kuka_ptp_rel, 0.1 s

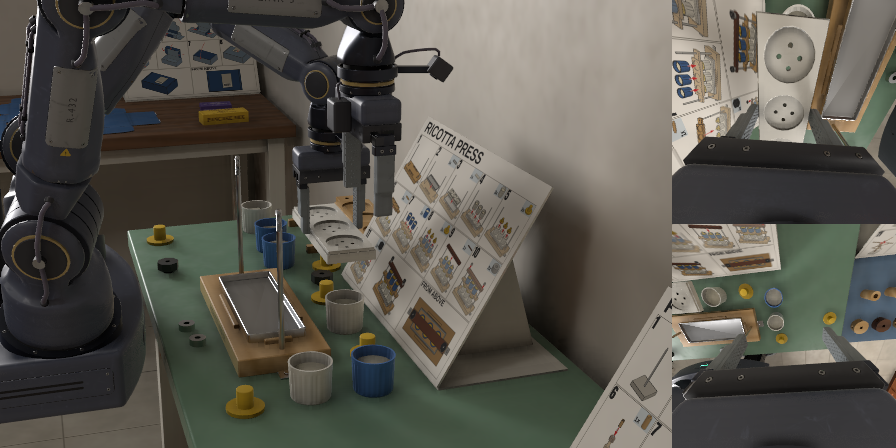R joints 16 10 14 86 -23 84 0, 428 -331 283, 0 0 -100, 0 -100 0, 110. L joints -17 45 17 86 -33 66 -42, 479 3 129, 0 1 -100, -100 2 0, 73. Torso joints 480. Base. Camera 61 -1455 645, 26 91 -32, 96 -28 0

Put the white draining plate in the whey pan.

R: PTP_REL {A1 -0.03, A2 0.01, A3 0.02, A4 -0.13, A5 0.00, A6 0.14, A7 0.00}
L: PTP_REL {A1 -1.20, A2 0.60, A3 1.31, A4 2.22, A5 -1.19, A6 -1.35, A7 3.93}
L: GRIP(62.3)
